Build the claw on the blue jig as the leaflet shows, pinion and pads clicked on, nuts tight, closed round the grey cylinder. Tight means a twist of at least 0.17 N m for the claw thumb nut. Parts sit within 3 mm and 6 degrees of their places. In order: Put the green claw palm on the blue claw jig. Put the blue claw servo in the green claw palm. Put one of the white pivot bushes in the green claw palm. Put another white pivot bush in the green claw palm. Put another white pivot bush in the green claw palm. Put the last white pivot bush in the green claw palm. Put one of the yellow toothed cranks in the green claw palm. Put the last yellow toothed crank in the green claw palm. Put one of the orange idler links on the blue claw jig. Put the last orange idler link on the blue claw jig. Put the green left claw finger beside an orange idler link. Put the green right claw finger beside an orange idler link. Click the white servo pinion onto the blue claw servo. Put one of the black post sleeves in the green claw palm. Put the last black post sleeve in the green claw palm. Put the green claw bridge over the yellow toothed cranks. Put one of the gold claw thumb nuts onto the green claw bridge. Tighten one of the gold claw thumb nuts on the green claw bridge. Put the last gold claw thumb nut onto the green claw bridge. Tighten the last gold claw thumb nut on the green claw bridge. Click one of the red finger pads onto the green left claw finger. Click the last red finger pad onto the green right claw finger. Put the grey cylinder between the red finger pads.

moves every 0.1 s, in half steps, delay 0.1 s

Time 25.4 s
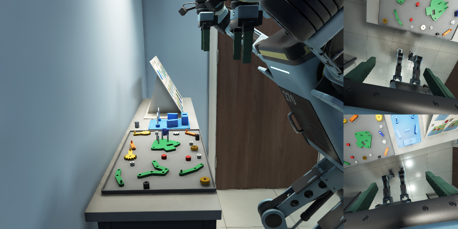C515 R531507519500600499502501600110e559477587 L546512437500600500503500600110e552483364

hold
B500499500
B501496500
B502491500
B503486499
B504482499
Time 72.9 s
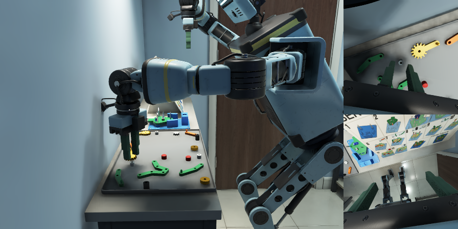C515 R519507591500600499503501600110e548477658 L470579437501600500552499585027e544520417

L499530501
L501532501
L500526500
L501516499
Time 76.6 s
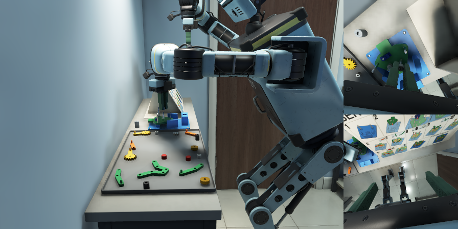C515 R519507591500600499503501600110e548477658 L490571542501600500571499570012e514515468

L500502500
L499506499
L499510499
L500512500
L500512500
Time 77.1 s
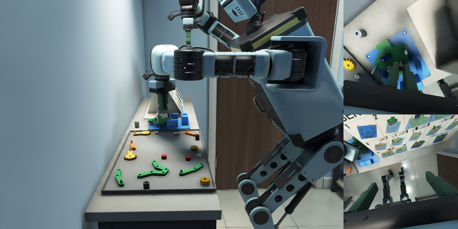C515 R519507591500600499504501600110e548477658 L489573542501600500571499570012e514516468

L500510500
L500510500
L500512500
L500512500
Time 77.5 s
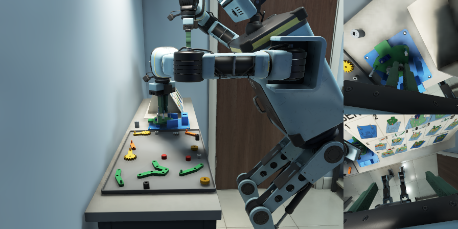C515 R519507591500600499504501600110e548477658 L489575542501600500571499570012e513517468

L500510500
L500512500
L500512500
L500512500
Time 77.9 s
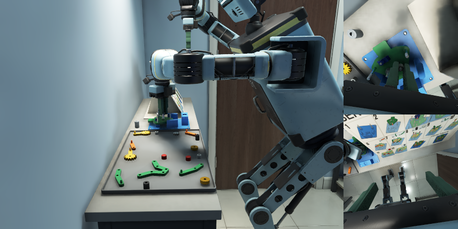C515 R519507591500600499504501600110e548477658 L489578542501600500571499570012e513519468

L500512500
L500512500
L500510500
L500508500
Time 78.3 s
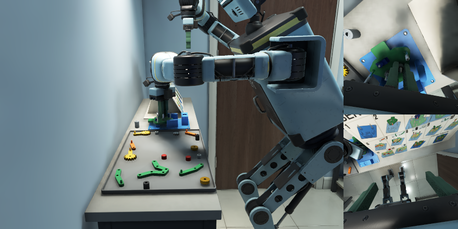C515 R519507591500600499504501600110e548477658 L490580542501600500571499570012e513520468

hold
hold
L500500500500500500510
hold
hold
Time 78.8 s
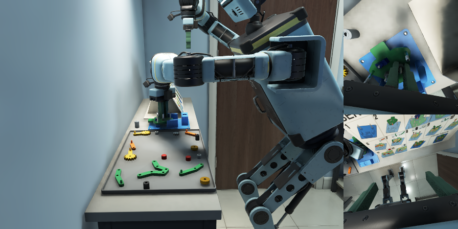C515 R519507591500600499503501600110e548477658 L490580542501600500571499570020e513520468

hold
L500498500
L500486500
L500468500
L500448500
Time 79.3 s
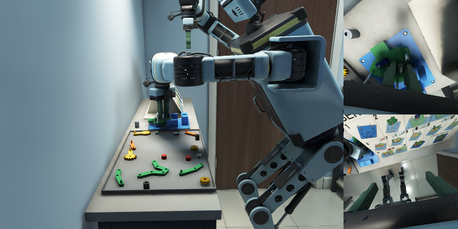C515 R518507591500600499503501600110e548477658 L490578542501600500571499570022e513519468

L500438492500500500505e502462491
L494448451500502500500
L489468408
L485486386
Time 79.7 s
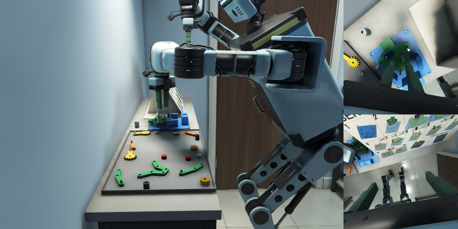C515 R519507591500600499504501600110e548477658 L488567535500600500572499570027e516513459

L484500382500502500500e534498407
L486524389499502499500
L489544403499502499500
L493558434
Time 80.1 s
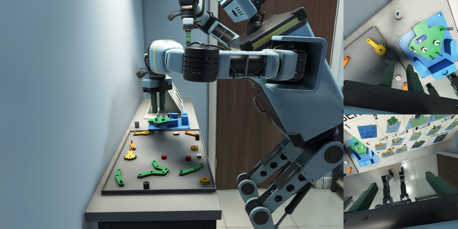C515 R519507591500600499503501600110e548477658 L485569510501600500572499569027e524516441

L494558468
L498536490
L500512500
hold
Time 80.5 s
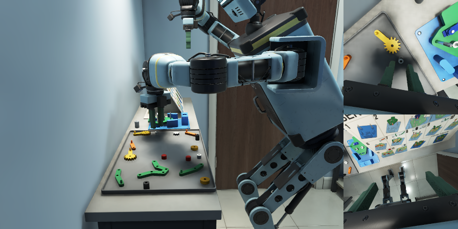C515 R518507591500600499504501600110e548477658 L485579503501600500573499569027e525520438

L500500500
L500502500
L500514500
L500528500
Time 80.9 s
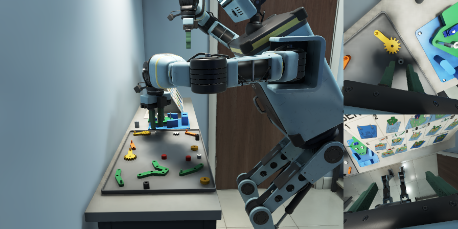C515 R519507591500600499503501600110e548477658 L485580504501600500573499569027e525521438

L501532499
L500526500
L500514500
L500506500500502500473
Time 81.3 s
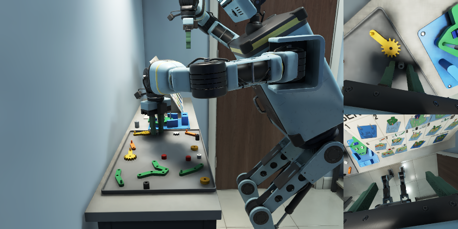C515 R519507591500600499503501600110e548477658 L485585503501600500573499569027e525523438

hold
hold
hold
L500494500
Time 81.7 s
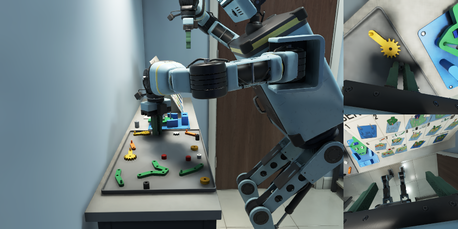C515 R519507591500600499503501600110e548477658 L485586503501600500573499568011e525523438

L501474501e501482496
L503450506e500470497
L508426521500498500500e493466510
L516414542e488460522
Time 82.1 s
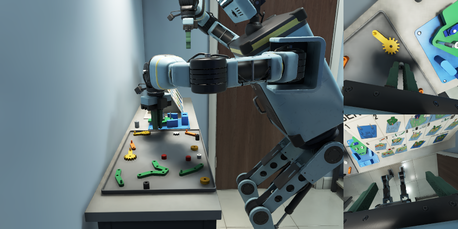C515 R519507591500600499503501600110e548477658 L486575505501600500573499569011e525518439

L530434568500498500500e479464540
L541462592
L542488602
L541506597501498499500
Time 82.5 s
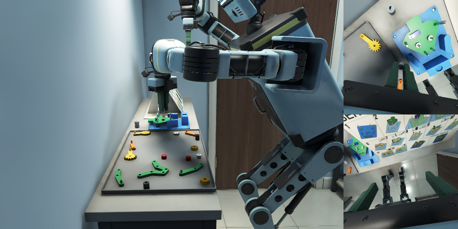C515 R519507591500600499504501600110e548477658 L493566523501600500572500569011e519513451

L530522571
L517530540
L508522518500500500500
hold
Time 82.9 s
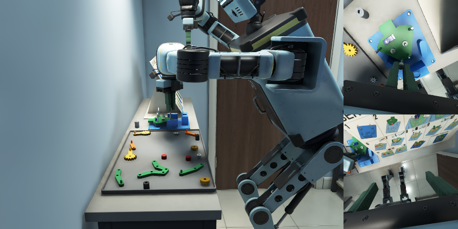C515 R518507591500600499503501600110e548477658 L498570534501600500571499570011e516516459

L500502500
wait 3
L500502500
L500506500e500498500
L500508500e501498496
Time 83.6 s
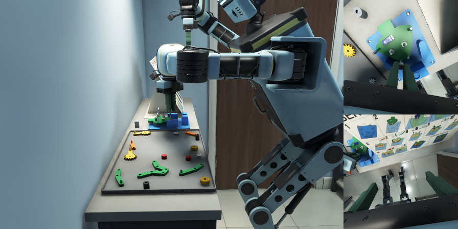C515 R519507591500600499503501600110e548477658 L498571534501600500571499570011e516516459

L500508500501500501500e501500496
L500510500
L500510500
L500510500
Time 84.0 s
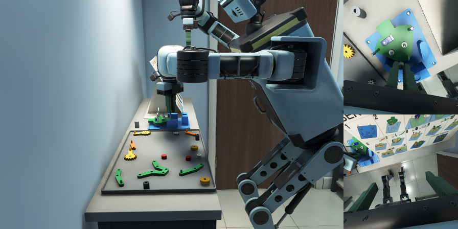C515 R519507591500600499503501600110e548477658 L498573534500600501571499570011e516516459

L500510500
L500510500
L500510500
L500510500
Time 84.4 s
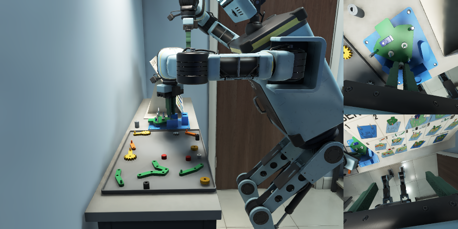C515 R519507591500600499504501600110e548477658 L498575534500600501571499570011e516518459

L500510500
L500510500
L500510500
L500510500
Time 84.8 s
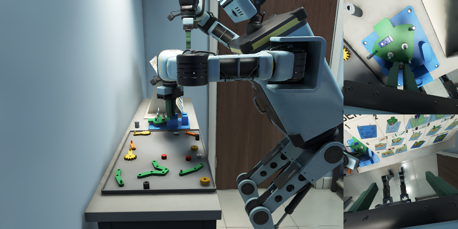C515 R519507591500600499503501600110e548477658 L498577534500600501571499570011e516519459

L500510500
L500510500
L500510500
L500508500
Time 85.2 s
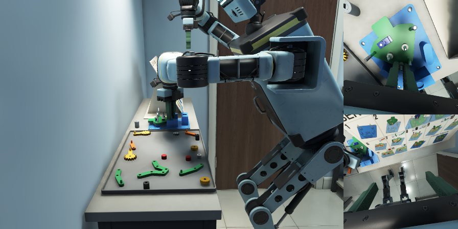C515 R519507591500600499504501600110e548477658 L498580534500600501571499570011e516520459

hold
hold
L500502500500500500510
hold
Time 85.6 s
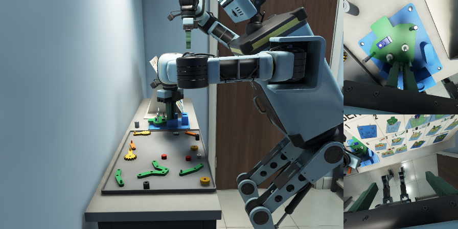C515 R519507591500600499503501600110e548477658 L498580534500600501571499570016e516520459

hold
hold
L500480500
L500446500
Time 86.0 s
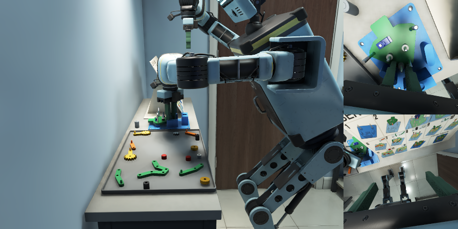C515 R518507591500600499503501600110e548477658 L498579534500600501571499570021e516520459

L506434476500496500500
L517452434499492499500e523470437
L524474400499486499505e537484409
L529490388500484500500e550498399
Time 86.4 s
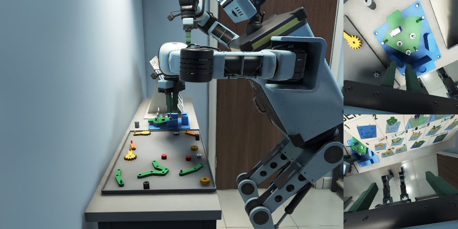C515 R519507591500600499503501600110e548477658 L501568522500600500567500574027e520514447

L531500387501482499500e562498394
L528502387500482497500
L528502387499480499500
L531502387499480499500
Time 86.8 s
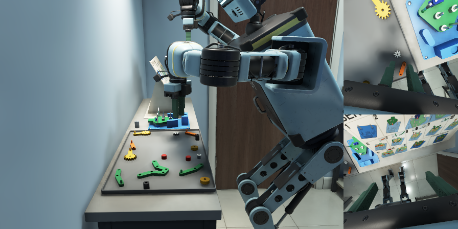C515 R519507591500600499504501600110e548477658 L507568497501600501556499583026e535515425

L531500387499480499500
L528500387499480499500
L528500387500480500500
L529502388500480500500
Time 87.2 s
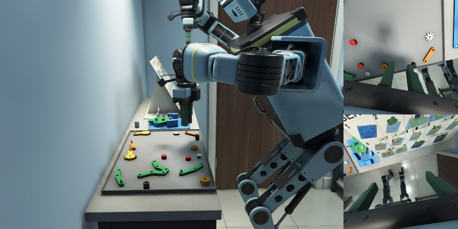C515 R519507591500600499503501600110e548477658 L514568472501600501543499590026e557517408

L528510390499482499500
L527524394499484499500
L522538417499486499500
L512550451499490501500
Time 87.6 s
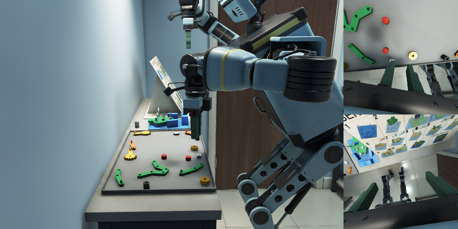C515 R519507591500600499503501600110e548477658 L520573450501600501531499595026e578519401

L503544479499494501500
hold
L500504500
hold
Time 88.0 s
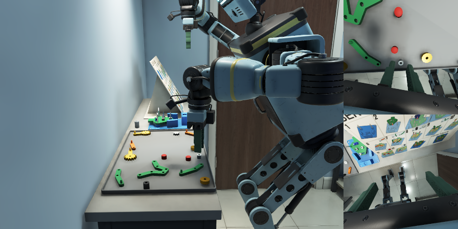C515 R519507591500600499504501600110e548477658 L520579448501600500529500596026e581520400

hold
L500514500
L500528500
L500532500
L500528500
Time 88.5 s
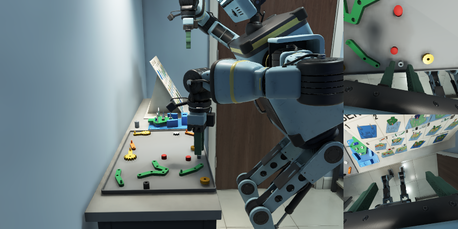C515 R519507591500600499503501600110e548477658 L520583448501600500529500596026e581520400

L500516500
L500504500500500500473
hold
hold
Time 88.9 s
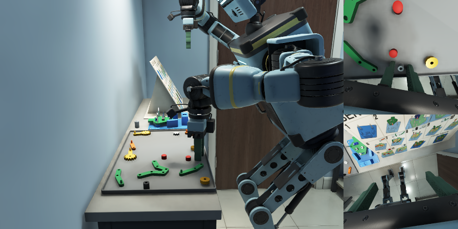C515 R519507591500600499503501600110e548477658 L520585448501600500529500596016e580521400

hold
L500496500500502500500
L500476503500504500500
L500452506500508500500
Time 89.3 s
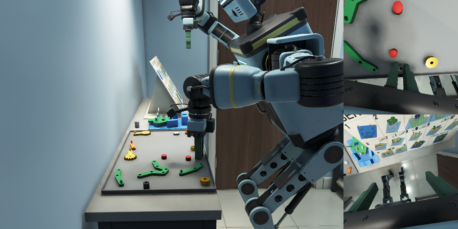C515 R519507591500600499503501600110e548477658 L520585448501600500530500596012e580520400

L495428520500518500500
L489414541500526500500
Re501500501 L482430570499534499500e429480518
L477458593499538499500e408480529
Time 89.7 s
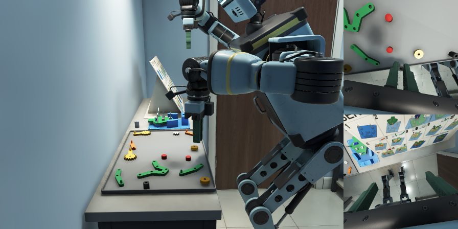C515 R519507591500600499504501600110e548477658 L519569454500600500544500590012e572518402

L473480606500540500500e397482541
L473496611501542499500e393486554
L473500611501544499500
L473502611501546501500
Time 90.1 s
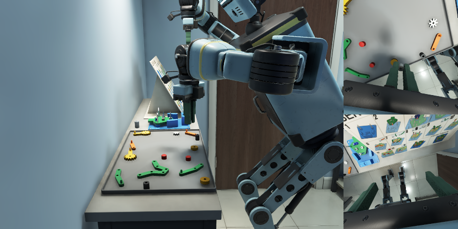C515 R519507591499600499503501600110e548476658 L513565477501600499570499572012e549514413

L472502610501546501500
L471500612500546500500e413492583
L472500610500544500500e421490588
L473498611501544501500e432492592
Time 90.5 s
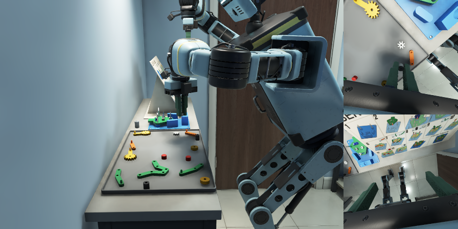C515 R518507591500600499504501600110e548477658 L507565502501600499590499544012e529513432

L473498611501542501500e440496594
L473502609501538501500e449498597
L473508606500534500500
L474512599500530500500
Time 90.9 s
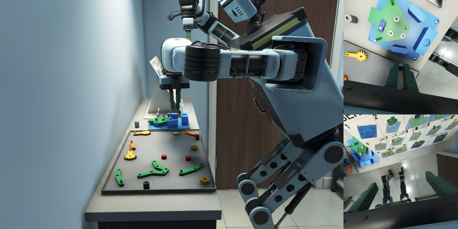C515 R519507591500600499503501600110e548477658 L501565526501600500599499514012e517513454

L483524571501522501500
L489530541501514501500
L495522517
hold
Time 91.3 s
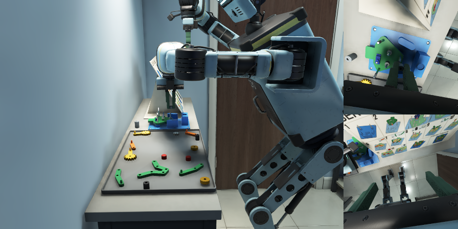C515 R519507591500600499504501600110e548477658 L497570540501600499600499499012e514516465

hold
hold
L500502497
L500506497501500499500
L499510499
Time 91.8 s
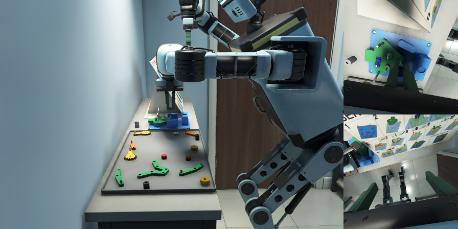C515 R519507591500600499503501600110e548477658 L497571540501600500600499499012e514516464

L499510499
L500510500
L500510500
L500510500
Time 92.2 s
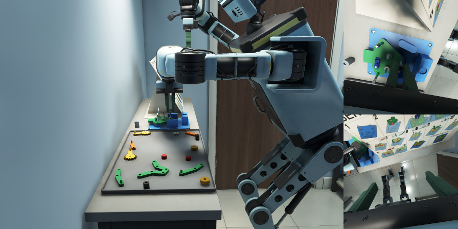C515 R519507591500600499503501600110e548477658 L497573539502600500600498499012e514518464

L500510500
L501512499
L501510499
L501510499500500500500
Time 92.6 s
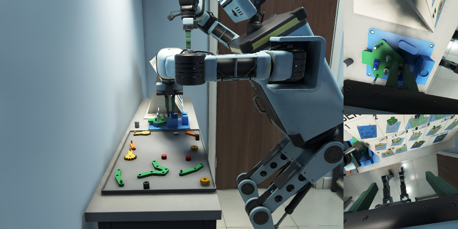C515 R518507591500600499504501600110e548477658 L497575540501600501600499499012e514519464

L501512499
L501510499
L501510499
L501510499e500498500
